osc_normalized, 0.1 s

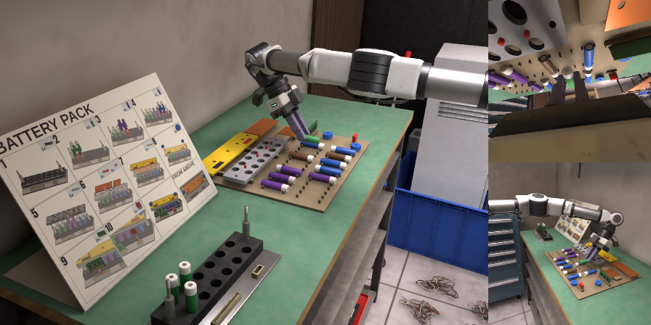R 777 -194 63, -56 5 -83, -10 -100 0, 17. Base. Camera 503 918 557, 33 -83 -45, -93 -37 0

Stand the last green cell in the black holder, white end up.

[0.005, 0.080, 0.046, 0.028, -0.062, 0.010, 0.84, 0.000, 0.000, 0.000]
